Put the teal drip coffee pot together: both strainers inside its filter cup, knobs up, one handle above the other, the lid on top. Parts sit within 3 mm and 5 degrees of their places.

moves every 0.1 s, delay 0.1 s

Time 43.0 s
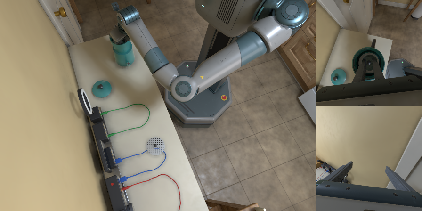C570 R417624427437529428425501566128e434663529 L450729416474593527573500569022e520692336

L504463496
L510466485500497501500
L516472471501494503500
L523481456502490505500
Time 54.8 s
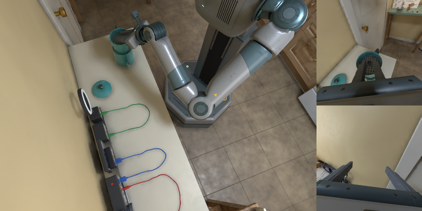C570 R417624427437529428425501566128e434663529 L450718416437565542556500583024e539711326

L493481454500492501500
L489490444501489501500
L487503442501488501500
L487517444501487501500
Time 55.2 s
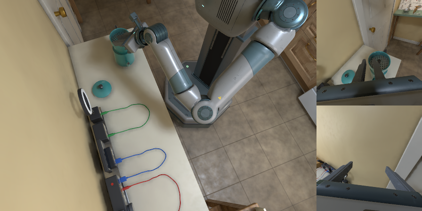C570 R418624427437529428425501566128e434663529 L447713399432564536547500588024e545709318

L487528448500487501528
L489536452500487501500
L489541455500487501500e524520498
L488544458500487501500
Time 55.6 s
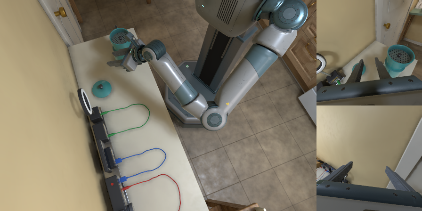C570 R418624427437529428425501566128e434663529 L442723381427563525532500595052e554716316

L485544464500488501500
L481542474500488501500
L480537484500490501500
L482529494500492501500
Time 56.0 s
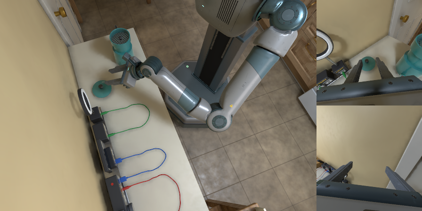C570 R418624427437529428425500566128e434663529 L435740368423563514518500598052e558723320

L487518499500495501500
hold
hold
L501499500500499500500
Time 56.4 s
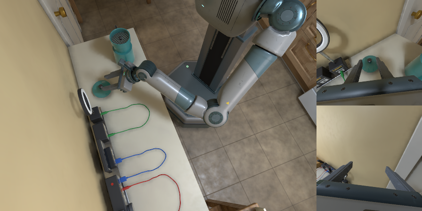C570 R417624427437529428425501566128e434663529 L431746367422562510512500599052e557726324

hold
hold
L495507501
L489515501
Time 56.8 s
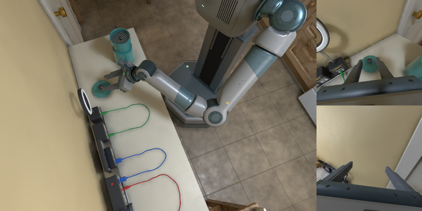C570 R417624427437529428425501566128e434663529 L431746367422562509511500599052e556726324

L484522502499500500500
L483522502
L485520502
L488516501
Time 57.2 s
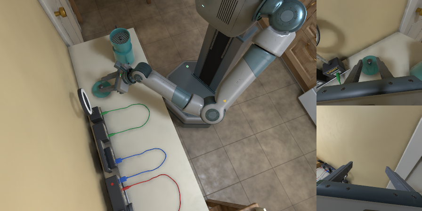C570 R417624427437529428425501566128e434663529 L424754368422562509511500599052e553728329

L493509501
hold
hold
hold
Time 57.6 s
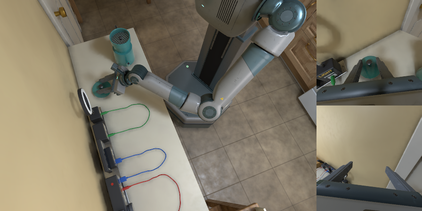C570 R418624427437529428425501566128e434663529 L422758368422562509511500599052e552728330

L502499500500500501461
hold
hold
L501498500
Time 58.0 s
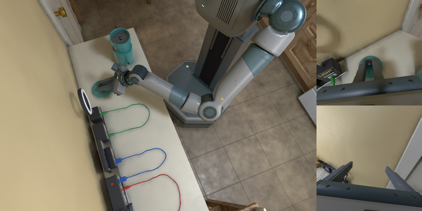C570 R417624427437529428425501566128e434663529 L422758368422562509511500599021e553728330

hold
L501498500500500500492
L501492500
L501480500e493490494
L501464500e490484490
L502450500e486478488
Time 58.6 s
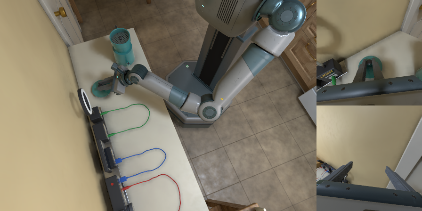C570 R417624427437529428425501566128e434663529 L422754368422562508511500599021e551726329

L502442501
L502437502
L505438506
L509438510
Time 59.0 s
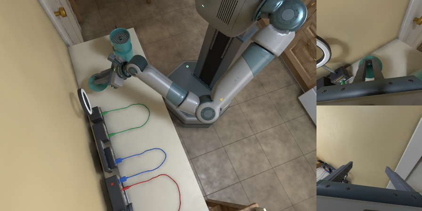C570 R417624427437529428425501566128e434663529 L422733369422562508511500599021e545717324

L515442518500501500500
L521446525
L526453532500501500500
L530459538500502500500
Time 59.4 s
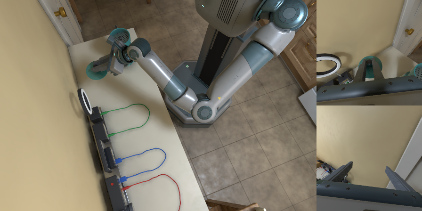C570 R417624427437529428425501566128e434663529 L427713376422562509512500599021e539709324

L533466542
L536474545500502500500
L537483548500502500500
L539492549500503500500
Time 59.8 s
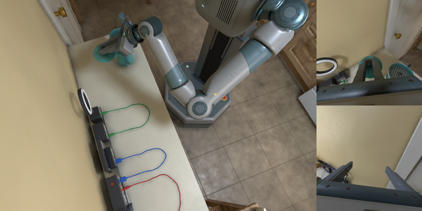C570 R417624427437529428425501566128e434663529 L439701391422562511514501599021e534707328

L538500549e488503519
L536507546500502500500e489495511
L531510539500502499500e489490506
L525510530e490486500
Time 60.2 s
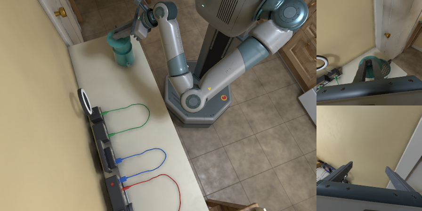C570 R417624427437529428425501566128e434663529 L452702408422561512516501599021e530706333

L517507519e493488498
L509503510501501500500e496490498
Le500498498
hold
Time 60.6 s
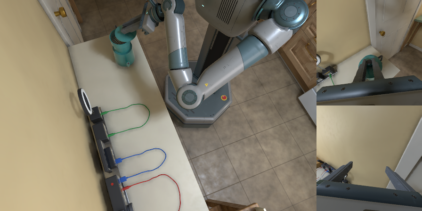C570 R417624427437529428425501566128e434663529 L457705415423562514518500598021e528703333

hold
L489500501
L479502503
L477506503
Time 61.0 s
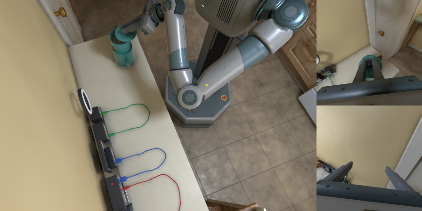C570 R418624427437529428425501566128e434663529 L455705415423562514518500598021e527703334

L484510503
L492512501
L499512500
L502511500
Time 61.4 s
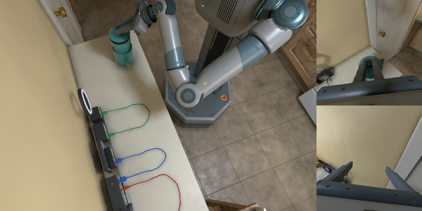C570 R417624427437529428425501566128e434663529 L449709416423562514518500598021e528705335

L502510500
hold
hold
hold
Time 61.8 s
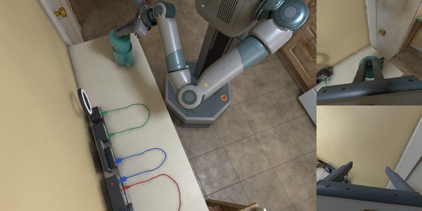C570 R417624427437529428425501566128e434663529 L449712416423562514518500598021e529706335

L502499500
hold
L502499500500500500517
hold
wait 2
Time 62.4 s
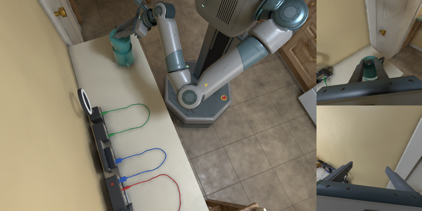C570 R417624427437529428425501566128e434663529 L449712416423562514518500598038e529706335

L502497500
L505488499
L510477499
L516464497
L521455497e486464492
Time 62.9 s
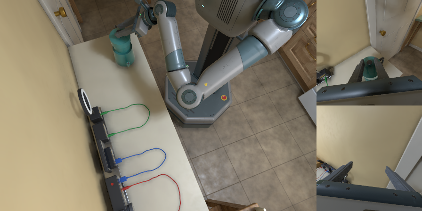C570 R417624427437529428425501566128e434663529 L451707415423562514518500598038e527703334

L523452496e484446484
L523454497499500500532e485437481
L519463497e490449484
L515472498e494460489
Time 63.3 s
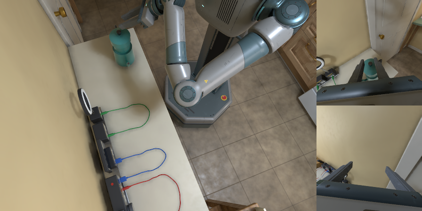C570 R417624427437529428425501566128e434663529 L458691414423562514518500598054e522683329

L509484499e497476494
Le499488496
hold
hold
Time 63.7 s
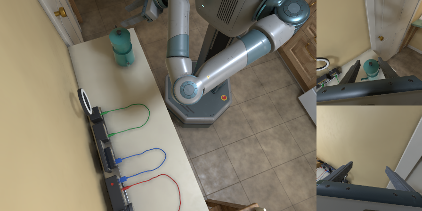C570 R417624427437529428425501566128e434663529 L461686414423562514518501598070e521677327

hold
hold
hold
hold
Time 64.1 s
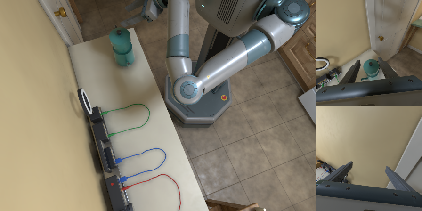C570 R417624427437529428425501566128e434663529 L461686414423562514518501598070e521677327

hold
hold
hold
hold
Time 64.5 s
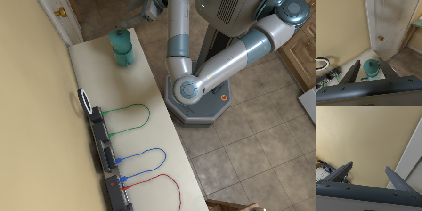C570 R417624427437529428425501566128e434663529 L461686414423562514518501598070e521677327

done
